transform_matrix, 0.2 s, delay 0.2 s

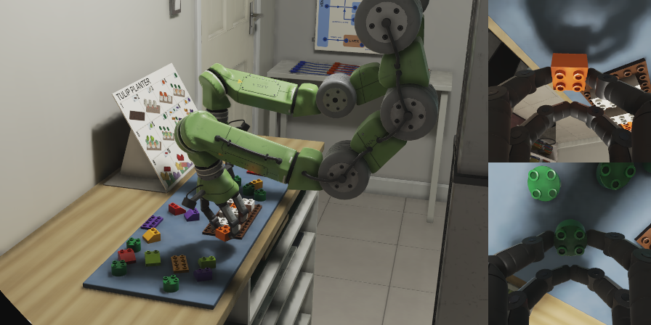R 529 -179 62, 0 0 -100, -63 78 0, 25, tips 18 -19 146, 18 21 147, -18 5 141, -18 -5 141. L 396 122 66, -19 -31 -93, 86 -52 0, 25, tips 18 20 146, 18 -21 147, -18 -4 143, -18 6 143. Base. Camera -14 1462 724, 26 -90 -34, -96 -28 1
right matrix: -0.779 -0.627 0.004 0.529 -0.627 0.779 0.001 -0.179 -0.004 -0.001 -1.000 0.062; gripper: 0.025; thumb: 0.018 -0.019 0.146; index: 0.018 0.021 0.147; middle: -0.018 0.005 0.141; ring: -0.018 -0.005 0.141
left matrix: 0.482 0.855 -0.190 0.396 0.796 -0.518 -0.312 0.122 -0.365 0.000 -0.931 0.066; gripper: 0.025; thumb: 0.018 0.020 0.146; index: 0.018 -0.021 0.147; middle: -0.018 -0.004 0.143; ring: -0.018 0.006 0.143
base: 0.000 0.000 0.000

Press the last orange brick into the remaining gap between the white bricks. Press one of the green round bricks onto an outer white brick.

right matrix: -0.779 -0.627 0.000 0.528 -0.627 0.779 0.001 -0.179 0.000 0.001 -1.000 0.064; gripper: 0.010; thumb: 0.018 0.012 0.130; index: 0.018 -0.023 0.121; middle: -0.018 -0.019 0.126; ring: -0.018 0.019 0.126
left matrix: 0.160 0.986 -0.050 0.420 0.949 -0.168 -0.266 0.040 -0.271 -0.005 -0.963 0.084; gripper: 0.010; thumb: 0.018 -0.011 0.131; index: 0.018 0.023 0.121; middle: -0.018 0.027 0.121; ring: -0.018 -0.025 0.122
